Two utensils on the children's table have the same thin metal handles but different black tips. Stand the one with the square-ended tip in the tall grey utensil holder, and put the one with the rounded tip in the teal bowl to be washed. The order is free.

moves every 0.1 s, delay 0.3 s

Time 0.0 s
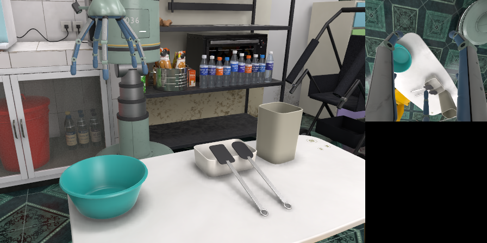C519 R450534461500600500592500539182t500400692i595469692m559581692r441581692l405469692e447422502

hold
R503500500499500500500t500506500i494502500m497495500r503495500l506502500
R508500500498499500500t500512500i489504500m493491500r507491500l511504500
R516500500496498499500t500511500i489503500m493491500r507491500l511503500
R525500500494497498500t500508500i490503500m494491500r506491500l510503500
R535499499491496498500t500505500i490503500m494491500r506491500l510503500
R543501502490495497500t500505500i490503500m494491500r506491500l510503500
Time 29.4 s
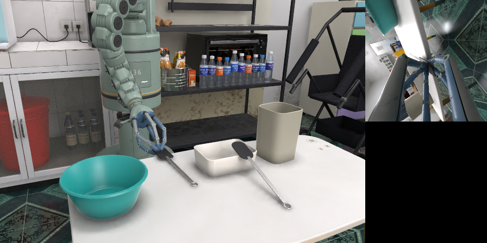C519 R479604483544547424575528560007t500493688i513496691m509512691r496506691l501500687e432519531

Rt500533480i446517462m466453461r534453458l545515465
Rt500525485i455515471m471461471r529460468l537512475
Rt500517490i464512480m477469479r523468477l528509483
Rt500509495i475508487m484478487r517476485l517506491
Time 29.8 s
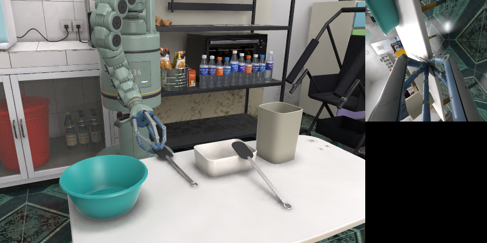C519 R479604483544547423575528560007t500493688i513496691m509512691r496506691l501500687e431518531

Rt500501499i486505494m491487494r510486493l506502498
Rt500495501i495502498m497495497r504494497l497499502
hold
Rt500509496i479507490m486481489r515479488l514505493
R500498500t500527486i458514474m473463474r528462471l534511477
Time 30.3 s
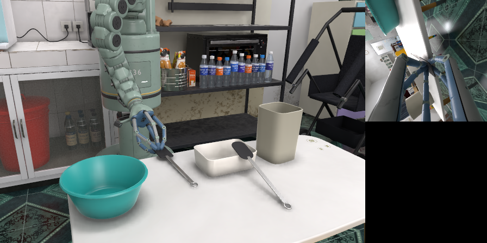C519 R479604483544547423575528560009t500491688i513496691m509513692r495506692l501500688e431518531

R500494500t500537478i444518459m464451459r536450454l548515462
R500487499502500501500r536451455
R501480497504500502500t500533480
R502470494506500503500t500533480i446518460m466453460
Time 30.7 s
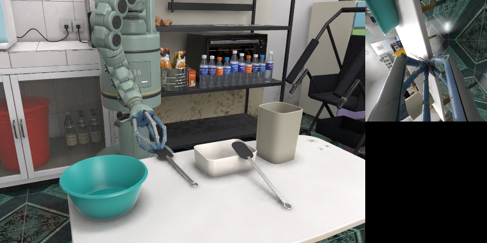C519 R479603483544547424575528560008t500492687i513496691m509512691r495507692l500500687e431518531

R504461491507499504500
R506455488509499504500r535452456
R508454486510499505500e506432491
R509453485512499506500
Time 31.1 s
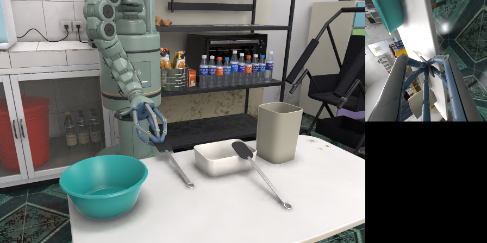C519 R479595482542551425574527561006t500494687i512496691m508511691r496506691l501500687e425508531

R509452483513499507500i447517461
R510450481514499507500
R511449480514500508500m468455462
R512446480513501508500
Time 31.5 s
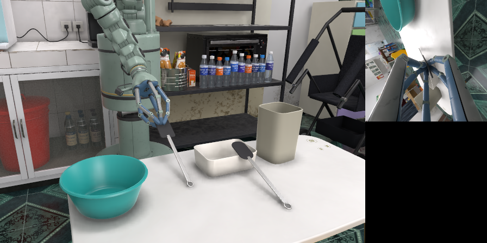C519 R482577477538565434572524565005t500494687i511496690m507510690r496506691l500500687e426480529

R514444485512500507500
R515444491511500506500
R515445497509501505500
R517448502507500504500
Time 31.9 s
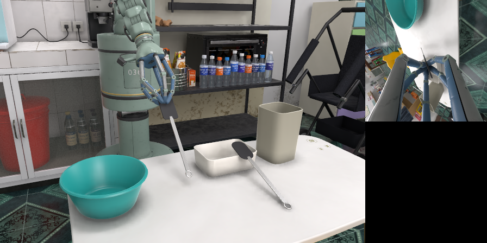C519 R487554470529582450569518570004t500494687i510497690m507509690r496506691l500500687e449441530

R521453506505500504500
R527460509504500503500
R535467514503500501500
R540471517502500500500
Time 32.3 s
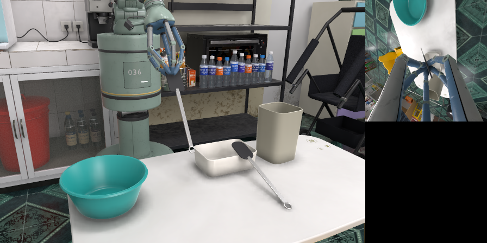C519 R492534470524588460568514572004t500494687i510497690m507509690r496506691l500500687e460427536

R543474519
R544477521501499500500
R545478521
R545478520
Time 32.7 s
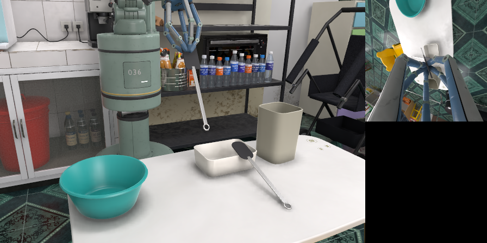C519 R505519477521591464568513572004t500494687i510497690m507509690r496506691l500500687e472418545

R544479520
R544481520
R545485520
R544490520
